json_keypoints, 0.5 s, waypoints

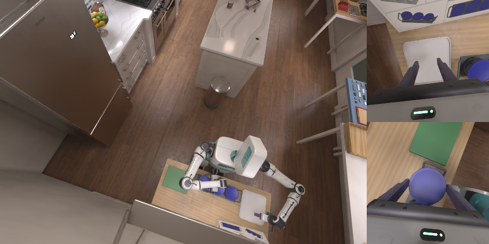R 286 -116 186, 7 -33 -94, -98 -21 0, 124. L 410 398 213, -1 0 -100, -1 -100 0, 62. Base. Camera 397 -417 1704, -38 -4 -92, -28 96 8
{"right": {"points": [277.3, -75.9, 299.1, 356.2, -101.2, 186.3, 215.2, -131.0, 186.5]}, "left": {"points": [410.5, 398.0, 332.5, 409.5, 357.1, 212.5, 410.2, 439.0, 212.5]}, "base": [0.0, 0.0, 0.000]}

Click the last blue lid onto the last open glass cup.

{"right": {"points": [275.9, -67.9, 273.0, 344.4, -95.2, 160.1, 224.1, -120.7, 160.2]}, "left": {"points": [410.6, 398.3, 332.3, 409.6, 357.3, 212.3, 410.3, 439.2, 212.3]}}
